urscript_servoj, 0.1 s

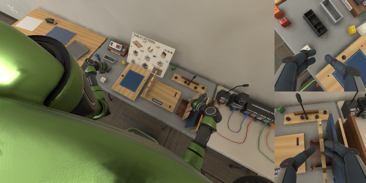R joints 6 -6 99 43 -68 66, 548 -201 937, 56 -7 -83, -5 -100 5, 21, tips 0 -20 145, 12 19 146, -12 18 146. L joints 52 8 81 46 -77 71, 457 562 904, 28 22 -93, 73 -68 5, 21, tips 0 20 145, 12 -18 147, -12 -18 147. Torso joints 783. Base. Camera 85 31 1765, 36 20 -91, 50 -87 0
servoj([0.1053, -0.1112, 1.7267, 0.7518, -1.1909, 1.1490]) # right
rq_move(213) # right
set_thumb([0.000, -0.020, 0.145]) # right
set_index([0.012, 0.019, 0.146]) # right
set_middle([-0.012, 0.018, 0.146]) # right
servoj([0.9153, 0.1327, 1.4080, 0.8081, -1.3433, 1.2399]) # left
rq_move(213) # left
set_thumb([0.000, 0.020, 0.145]) # left
set_index([0.012, -0.018, 0.147]) # left
set_middle([-0.012, -0.018, 0.147]) # left
set_torso([0.783])
set_base([0.000, 0.000, 0.0000])

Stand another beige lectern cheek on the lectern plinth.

servoj([0.1166, -0.1092, 1.7219, 0.7516, -1.1958, 1.1410]) # right
set_index([0.012, 0.018, 0.146]) # right
rq_move(212) # left
set_index([0.012, -0.019, 0.146]) # left
set_middle([-0.012, -0.019, 0.146]) # left
set_base([0.000, 0.000, -0.0002])
